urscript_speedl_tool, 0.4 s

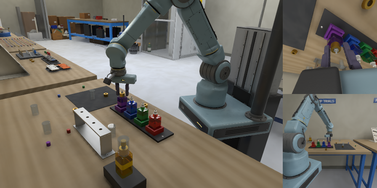R -96 354 835, 0 100 0, 98 0 -18, 31. Base. Camera 448, 1 40 92, 100 -2 0

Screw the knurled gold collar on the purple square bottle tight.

speedl(in_tool([-0.028, 0.012, 0.001, 0.01, -0.01, -2.25]), a=5)
rq_move(144)
set_base([0.000, 0.000, 0.000])
